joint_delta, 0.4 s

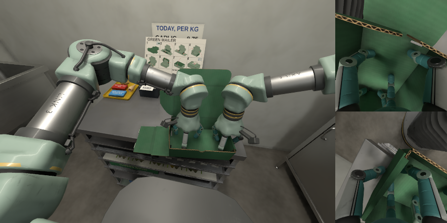R joints 121 25 -129 112 -90 76 133, 435 -146 871, -5 -9 -99, -13 99 -8, 39, tips 0 -24 146, 23 14 147, -29 15 147. L joints 107 13 -108 105 -102 85 120, 434 7 868, -1 -1 -100, 53 85 -1, 80, tips 0 49 147, 41 -24 147, -41 -24 147. Torso joints 260. Base. Head 11 41. Camera 106 17 1304, 73 15 -66, 20 -98 0

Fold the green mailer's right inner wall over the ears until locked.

R493526507502509488489479t500505500i496497500m506497499 L492498493503488493513501t500502501i495497502m501500501 B500500500
